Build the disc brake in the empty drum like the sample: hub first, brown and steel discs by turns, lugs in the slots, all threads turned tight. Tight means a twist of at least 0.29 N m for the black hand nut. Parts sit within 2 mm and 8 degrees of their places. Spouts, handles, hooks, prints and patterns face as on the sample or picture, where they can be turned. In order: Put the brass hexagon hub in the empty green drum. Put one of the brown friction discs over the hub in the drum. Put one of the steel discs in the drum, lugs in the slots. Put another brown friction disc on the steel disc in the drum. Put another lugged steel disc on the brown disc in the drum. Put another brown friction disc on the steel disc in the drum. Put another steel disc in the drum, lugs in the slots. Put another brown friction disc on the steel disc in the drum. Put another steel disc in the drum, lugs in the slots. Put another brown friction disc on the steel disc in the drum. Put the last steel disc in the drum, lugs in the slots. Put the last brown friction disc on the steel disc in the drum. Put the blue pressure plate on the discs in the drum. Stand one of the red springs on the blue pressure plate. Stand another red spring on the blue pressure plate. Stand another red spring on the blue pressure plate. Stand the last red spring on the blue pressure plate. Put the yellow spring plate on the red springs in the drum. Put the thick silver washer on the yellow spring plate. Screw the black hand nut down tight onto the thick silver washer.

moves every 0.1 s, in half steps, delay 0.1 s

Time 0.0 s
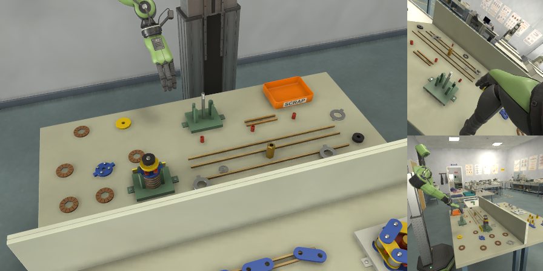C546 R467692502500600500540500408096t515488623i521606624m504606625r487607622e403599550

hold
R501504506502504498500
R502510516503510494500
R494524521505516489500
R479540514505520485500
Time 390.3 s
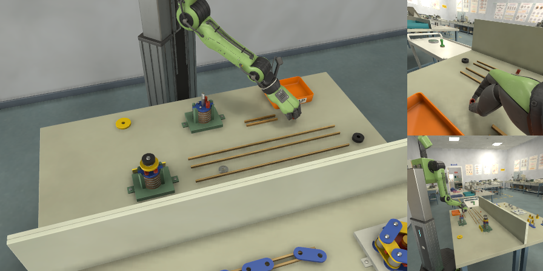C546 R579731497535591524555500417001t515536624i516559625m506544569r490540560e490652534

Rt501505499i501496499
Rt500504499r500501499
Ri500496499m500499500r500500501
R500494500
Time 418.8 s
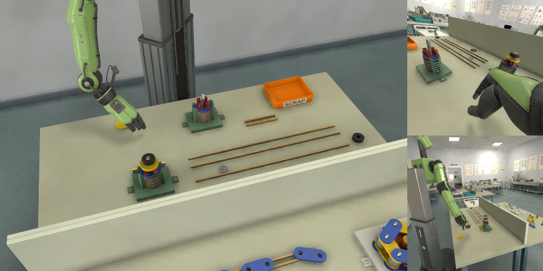C546 R441725479529592525564501423009t515530625i515564625m506544574r490540566e417616511

R496500502500502500500 B500500438
B500500440
B500500451
B500500468
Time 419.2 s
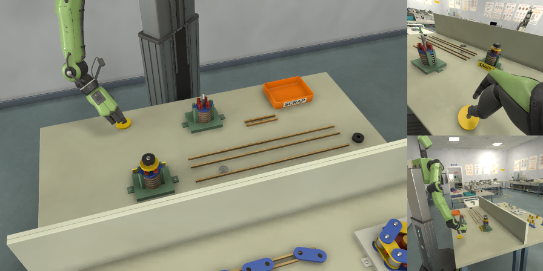C546 R424725489533592520550501413009t515530625i515564625m506544574r490540566e406616524

B500500487
R504498498
hold
hold
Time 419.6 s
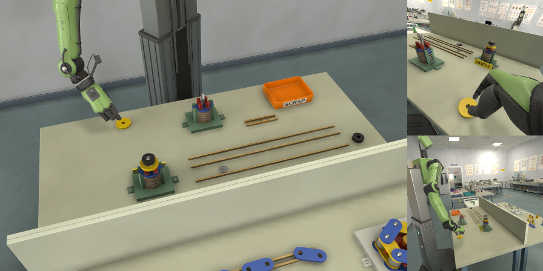C546 R421725491534592518546501411009t515530625i515564625m506544574r490540566e403616529

hold
R500500500500500500500
Rt500498500i500503501
Rt500488502i499515503
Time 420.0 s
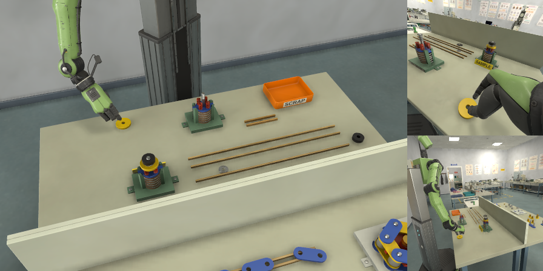C546 R421725491534592519547501412009t515530625i515564625m506544574r490540566e403616528

Rt500473501i499529501
Rt500464499i500534498
Rt500470497i501526496
hold
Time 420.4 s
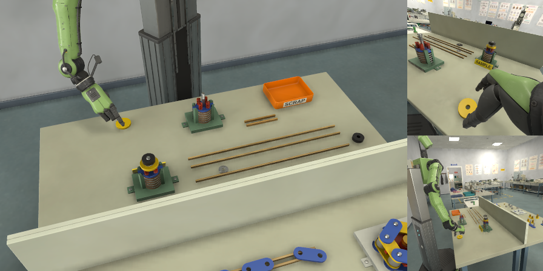C546 R421725491534592519547501412057t515498626i515598626m506544574r490540566e403616528

hold
hold
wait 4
R502508500498502500500t500512501i499492501
R502516500498504500500t500516500i499488501
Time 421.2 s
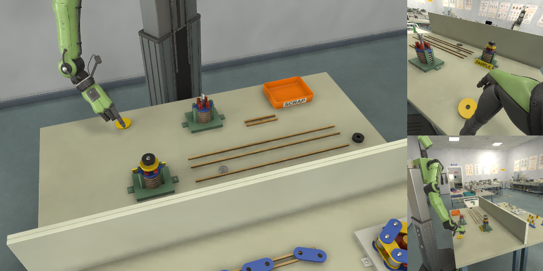C546 R421725491534592519547501412071t515488623i515605624m506544574r490540566e403616528

R504514502498504500500t500514499i500488501
Rt500510493i500493498
R500502500i500492489
Rt500503494i500496493
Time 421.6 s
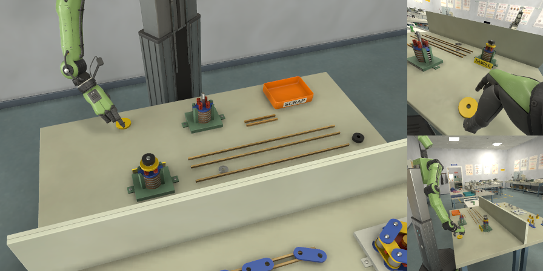C546 R422727491534593517545500411046t515506622i515590626m506544574r490540566e405618529

R500500500t500502496i500497493
Rt500505497i500499501
Rt499501499i500499498
Rt498500499
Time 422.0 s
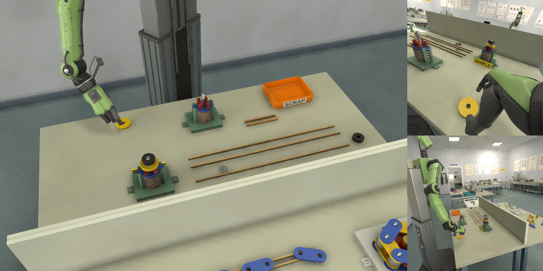C546 R422727491534593517545500410038t515511615i515584617m506544574r490540566e405618529

R502502500t500498500
R508512503502506500500
R517522508502510498500
R519532510502514498500
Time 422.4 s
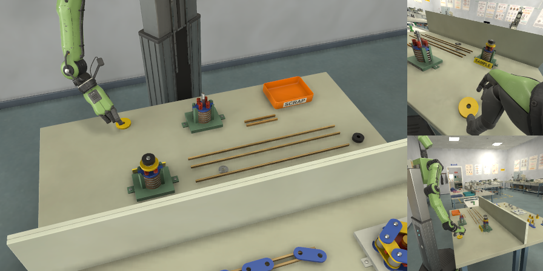C546 R422728491534593516543500410038t515510615i515584616m506544574r490540566e405619530

R517536508500514500500
R510532503500510500500
R504522502498506502500
R500512500500504502500
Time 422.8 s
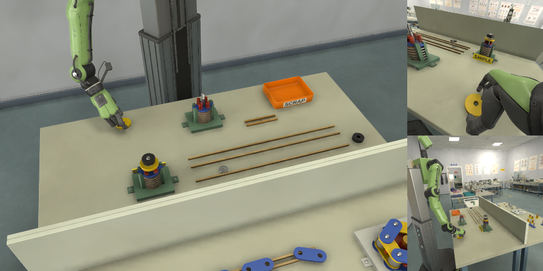C546 R426735492536592514535500406038t515510615i515584616m506544574r490540566e410626532

hold
hold
R500506500t500503496i500496494
R500510500498502500500t501505493i501495493
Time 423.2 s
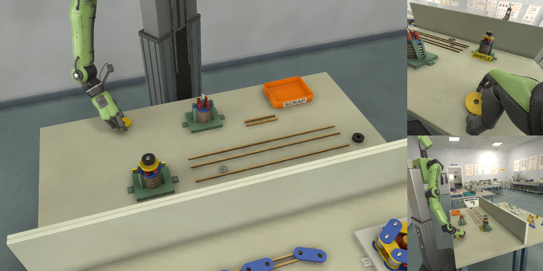C546 R426736492536592513533500406038t515510615i515584616m506544574r490540566e412627532

R500512500t500505493i501496493
R500510500500502500500t501504496i501496497
Rt499500502i500498501
Rt499502503i500496501m500500497r500500498
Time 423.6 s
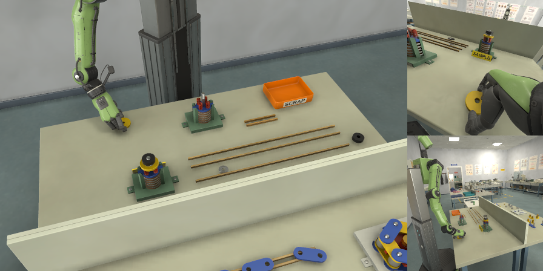C546 R426738492536593512532500405031t516515608i516579608m506544574r490540566e414629532

R500502500500500500500i500495501r500500497
R500502500t499504500i501494498m500500497
R500496500500498500500m500500497r500500497
R500484500500494500500i501496498m500500497r500500497
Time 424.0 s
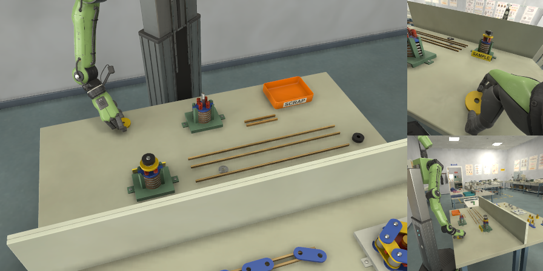C546 R426738492536593512532500405031t516515609i516578609m506544571r490540563e413629532

R500468500500488500500
R506456497500482500500m500500497r500500497
R531452491500480500500t501505498i500496499m500500497
R563452482500482498500
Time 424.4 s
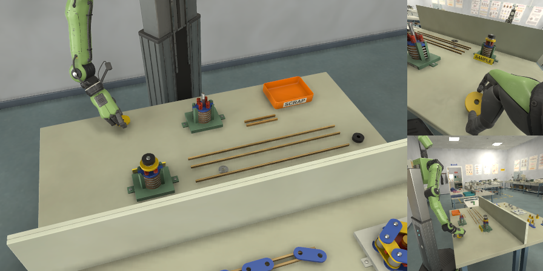C546 R426732492535593515539500408030t515515609i516577608m506544568r490540560e408623532

R586454479502484498500m500501497r500501498
R593456483502488498500
R596454493502490498500
R597450501502490498500r499502499
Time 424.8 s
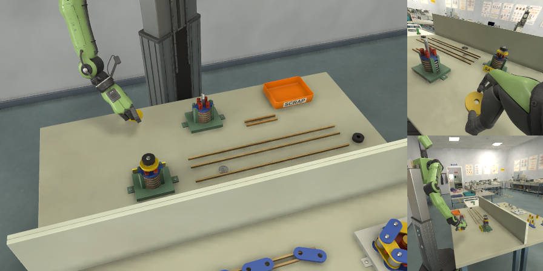C546 R441723489533592520549501413031t516515608i516577608m506545564r490541557e402614528

R595450507502492498500
R595450509502494498500
R595452509
R597452509500502500500
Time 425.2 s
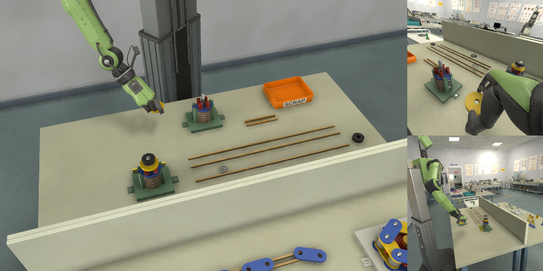C546 R460713489533592523554502416031t516515608i516578608m506545564r489543556e400609524

R597450507498504500500
R591448507498506500500
R583450506498510500500
R573460507498512502500
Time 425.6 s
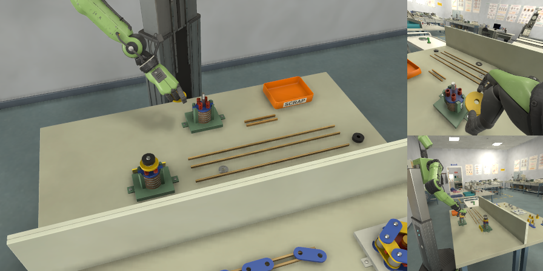C546 R480703491533592522552501415031t516515608i516578608m506545564r489543556e401611524

R549486505496512500500
R527508505498510500500
R508514503
hold
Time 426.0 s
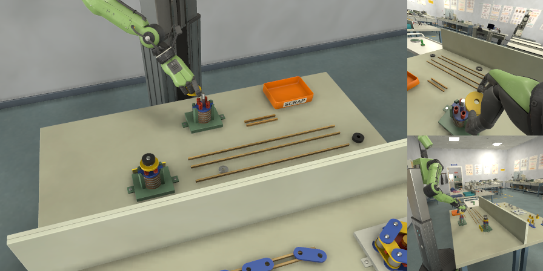C546 R491699492534593517545500411031t516515608i516578608m506545564r489543556e405618531

R500502500500500500500
hold
hold
hold
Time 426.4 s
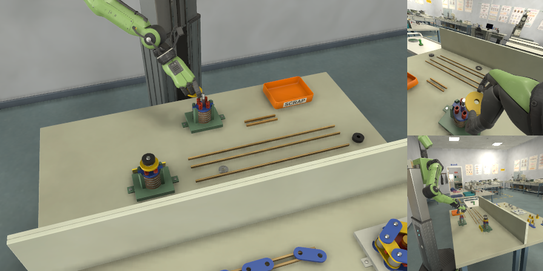C546 R491700492534593517544500410031t516515608i516578608m506545564r489543556e405619532

hold
R517502506502508500500
R535506513502514502500
R542512514502514502500
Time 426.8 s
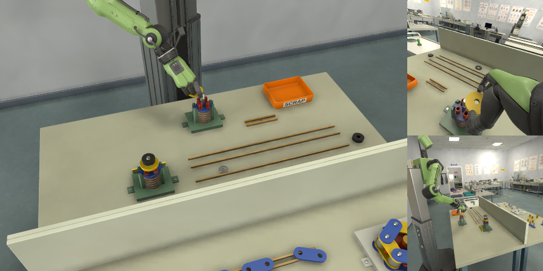C546 R493701493534592516541501409031t516515608i516578608m506545564r489543556e406620534

R531514513502510500500
R517516508502506500500
R504514502
R498516498
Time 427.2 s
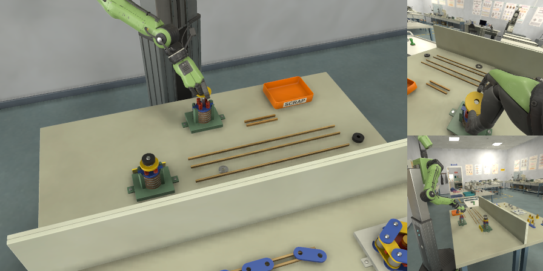C546 R499704495535592515535502407031t516515608i516578608m506545564r489543556e413629543

R498518500500502500500
R500526502
R502534500500502500500
R502530500500502500500
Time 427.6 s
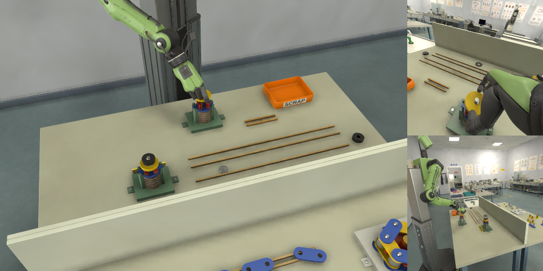C546 R498708495535592515535502406031t516515608i516578608m506545564r489543556e416630544

R500520500
R500510500
hold
hold
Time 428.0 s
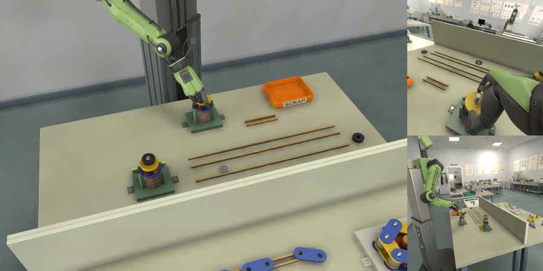C546 R499712495535592515534502406031t516515608i516578608m506545564r489543556e418633546

hold
hold
hold
hold
hold
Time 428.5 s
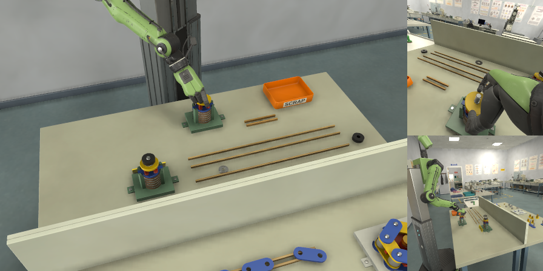C546 R499712495535592515534502406031t516515608i516577608m506545564r489543556e418633546

hold
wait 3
R500500500t500504499
R500496500t500502500i500498500
R500494500t500500501i500501500
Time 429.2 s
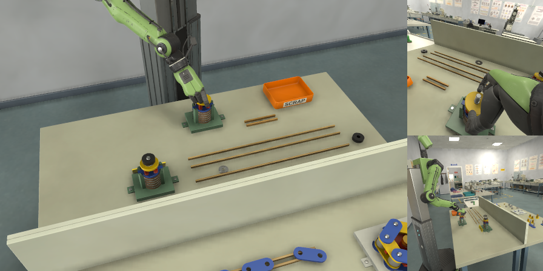C546 R499712495535592515534502406031t516515608i516577608m506545564r489543556e418633546

R500492500t500498503i500502501
R500492500t500497504i499504503
R500490500t499496505i499506507m500499503r500499503
R500474502500498500500m500500506r500498506
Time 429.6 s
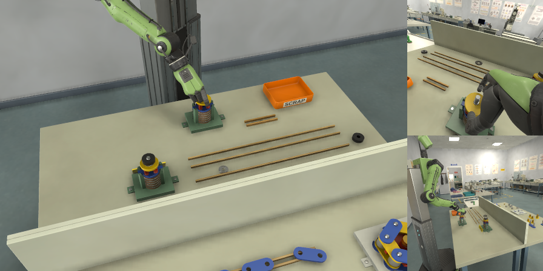C546 R498710494535592515534502406035t516513612i515581611m506545564r489543556e417632545

R498458500t499498502m500500506r501498507
R487456493506504501500i500500501m500500506
R477468486511514505500m500499505r500499504
R466496479515522507500
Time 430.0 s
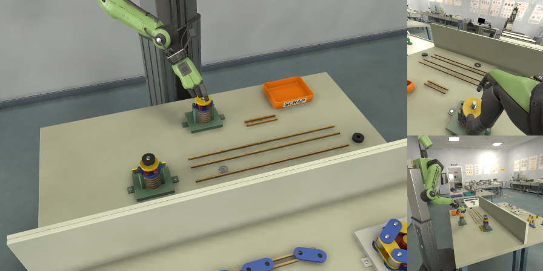C546 R497703494535592517532505405039t515510615i515584615m506544571r490541564e413628542

R461518476517530508500
R457530472517534508500
R457530470513534509500
R457528470511534509500
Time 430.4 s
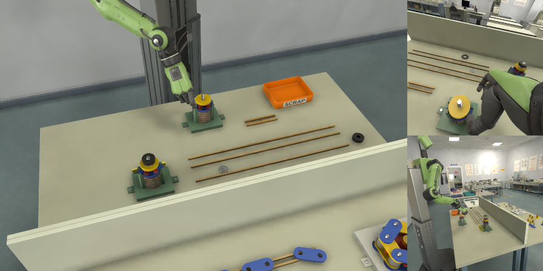C546 R489706489534592520511517402039t515510614i515584616m506543574r490540566e410626535

R455526468511536509500
R452524466509538509500
R452520464507536509500
R452516464505536508500
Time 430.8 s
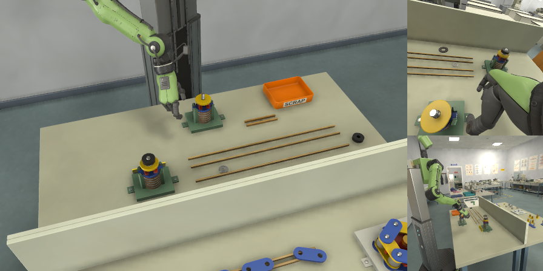C546 R479712483533593518485524404039t515510614i515584616m506543574r490540566e410625531

R452516464503538508500
R450514463501538508500
R450510463501538508500
R448508463499536508500
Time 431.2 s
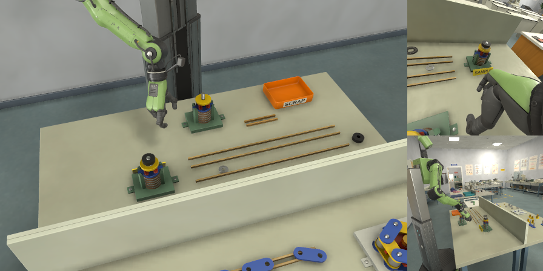C546 R469715475532594511459525412039t515510614i515584616m506543574r490540566e410624526

R450504463497536508500
R448502461495536509500
R448500461493536509500
R450500465493534507500
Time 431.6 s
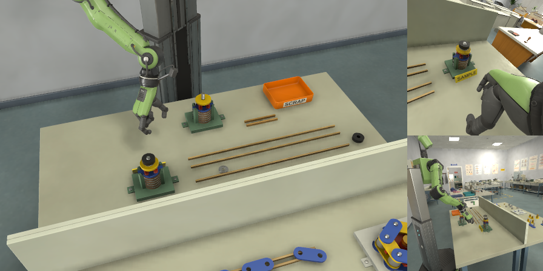C546 R458716467528596501437520425039t515510614i515584616m506543574r490540566e410623522

R457496468493530507500
R467496475494524505500
R478496484494516503500
R489498491
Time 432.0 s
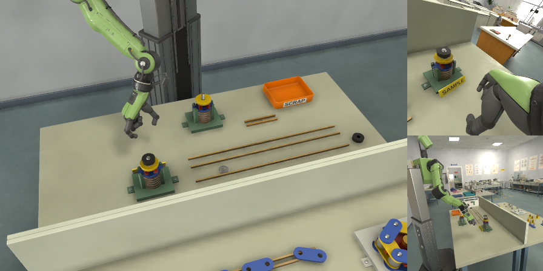C546 R450716461524597491423514438039t515510614i515584616m506543574r490540566e410622518

R496498496
R500498500500500502500
hold
hold
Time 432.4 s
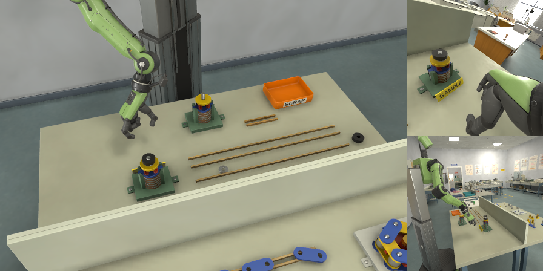C546 R449715460523597490421513440039t515510614i515584616m506543574r490540566e410622517

hold
B500500507
B500500519
R502500500 B500500535
B500500548
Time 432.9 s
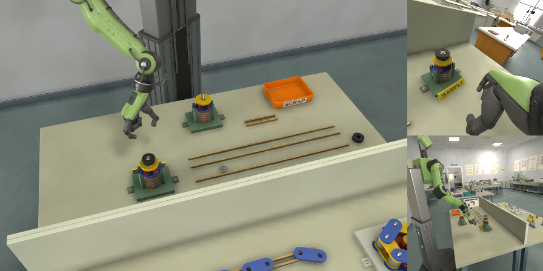C546 R451715460523597491422513438039t515510614i515584616m506543574r490540566e412622516

R504500498 B500500560
B500500569
R502500500 B500500575
R502500502 B500500578
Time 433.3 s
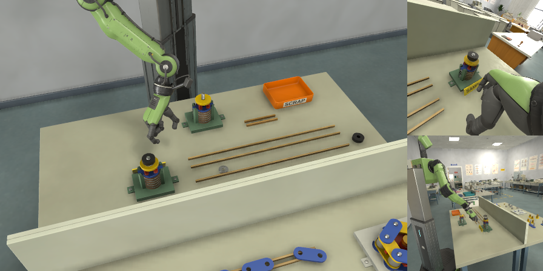C546 R471715455525597495433513426039t515510614i515584616m506543574r490540566e423622505

B500500579
B500500578
B500500573
B500500565
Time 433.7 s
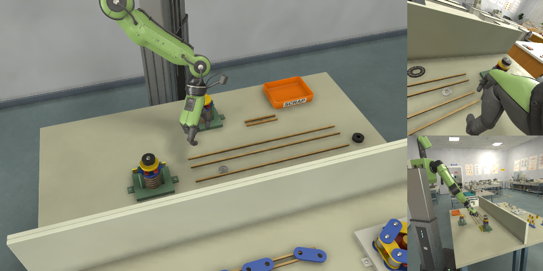C546 R500715455525597500451513414039t515510614i515584616m506543574r490540566e442623493

B500500555
R498500500 B500500543
B500500529
R496500500 B500500515
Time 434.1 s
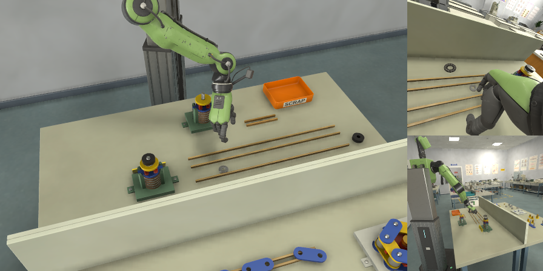C546 R520715459525597504466513407039t515510614i515584616m506543574r490540566e457623487

hold
R498498498
hold
R500500500
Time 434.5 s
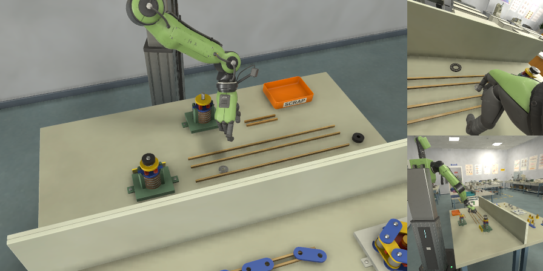C546 R523715460525597505469513406039t515510614i515584616m506543574r490540566e459622486

hold
hold
R495506488498508500500t500501498i500498497
R489516473496516500500t502509492i502490492
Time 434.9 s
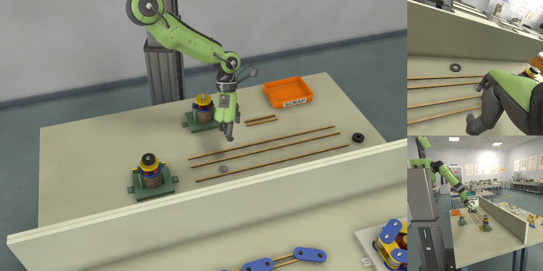C546 R523715460525597505469513406039t515510614i515584616m506543574r490540566e459622486

R484524457492526503500t500502500i500498500
R477530450492534503500t500504499i500497500m500500498r500501498
R473532448490538503500t500501497i500498497m500500501r501500500
R469532449490538503500i501495495m500500501r500500501
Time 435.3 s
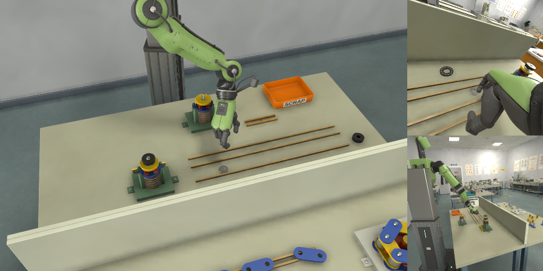C546 R520720452524597497453509412032t516515612i515579613m506543573r490540565e463626487

R469528455490536503500i501499496
R470524465490534503500t501502498i501497499
R477518474492526503500t500502499i500499499
R484510483494518503500t500503499i500496499m500500499r500500499
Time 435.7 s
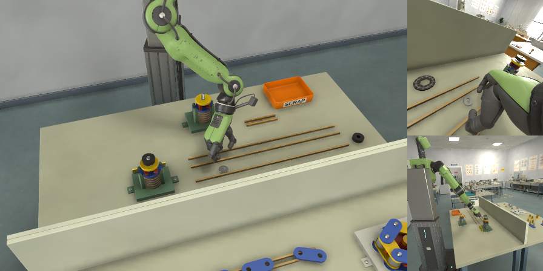C546 R513726443520597485432502427027t516518607i517575608m506543574r490540566e469631490

R491504493t500503500i500499500m500501500r501500500
Rt500501500i500499500m500500499
Rt500503499i500497499m500500498r500500498
R500500500t500499500i500499500m500499500r499500500
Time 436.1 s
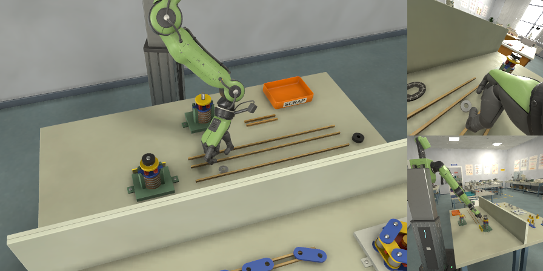C546 R511728440517597481426500432022t516521606i517572607m506544574r491540566e471633490

Rt501500501i500501501m500500501
Rr500500501
Rt500501500
hold
R500502500500502500500
R505512493498512498500
R511524489498522498500
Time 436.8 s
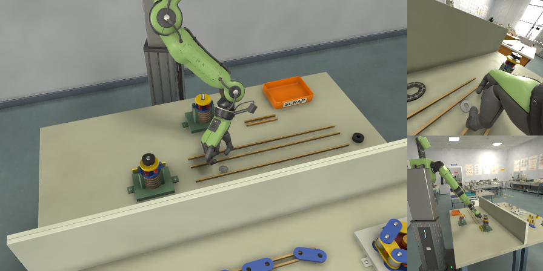C546 R511728440517597481426500433021t517522606i517572608m506544574r490540566e472633490

R517534484498530498500
R515538485498532500500
R509538491500524500500
R504530498502512502500
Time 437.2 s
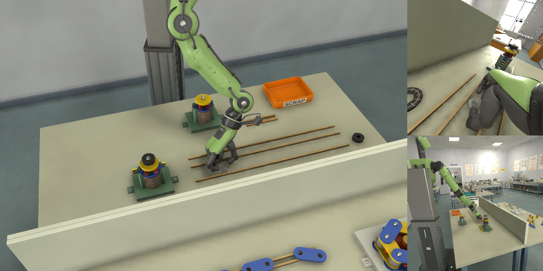C546 R514735437514596476414500449021t517522606i517572608m506544574r490540566e484639493

R498516502502504502500
hold
R498500500500500500500
hold
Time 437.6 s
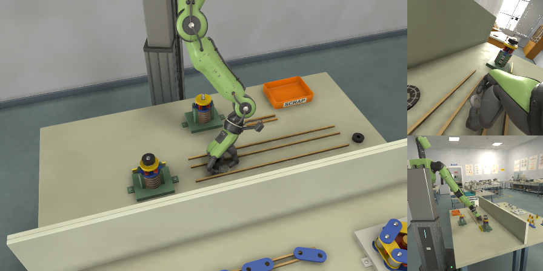C546 R514738437512597477412500452021t517522606i517572608m506544574r490540566e490641494

R502500500
Rt500504500i500496500
Rt501505500i501495500
R500500500500502500500i501495500
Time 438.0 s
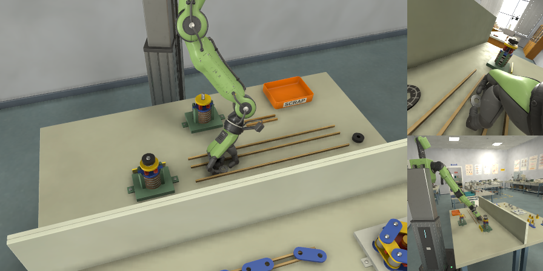C546 R514739437512597477412500452018t517524606i517570608m506544574r490540566e490641494

R500502500i501495500
Rt500499500i500497500
Rt499499499i500498499
Rt499502499i500497498m500500497r500500497
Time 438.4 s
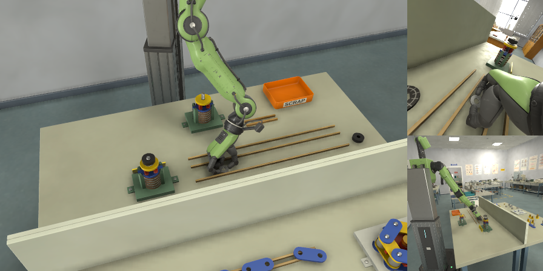C546 R514739437512597477412500453015t517525606i518566608m506544574r490540566e491641494

Rt500503499
Rt500504499i500496499m500500497r500500497
R498492500498498500500i501495499m500500497r500500497
R498482500498494500500m500500497
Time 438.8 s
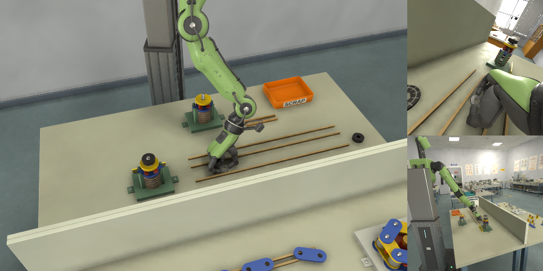C546 R514739437512597477412500453014t517526606i517567608m506544571r490540562e491641494

R498474498498486500500m500500497r500500497
R500472500500478500500
R502470502502470500500m500500497r500501497
R507470505504464500500
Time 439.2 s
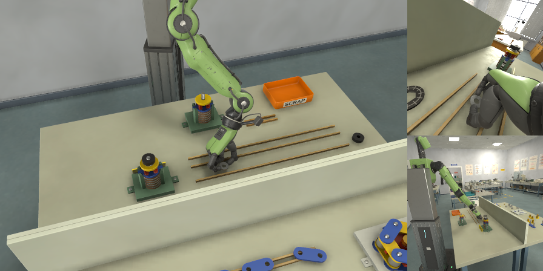C546 R514734437515597478418500443014t517526607i518567608m506544567r490540559e484639493

R511476511506462501500
R516484519508464501500m500501498r500501499
R520490524510464501500
R523496528510462501500
